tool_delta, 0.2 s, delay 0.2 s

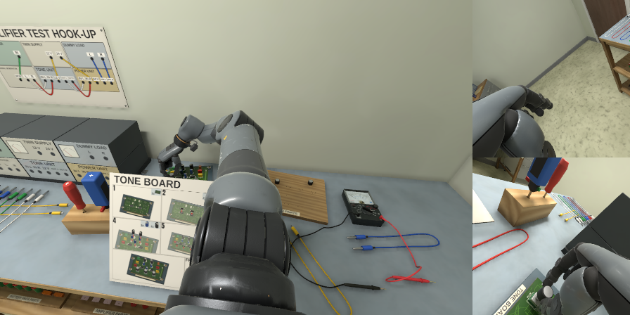R -267 547 654, -1 100 -2, -96 -2 -26, 4, tips 16 32 123, 25 61 125, 6 45 63, -14 43 56. L -531 224 -267, 0 100 0, 99 0 -12, 96, tips 17 13 122, 29 -106 123, 6 -107 125, -18 -107 121. Base. Head -83 35. Camera 608, 0 58 81, 100 0 0

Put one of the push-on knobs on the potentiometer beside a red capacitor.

R500500508500500500496t502510498i499490497m500500500r500500500 L500500500 B500500500 E501500
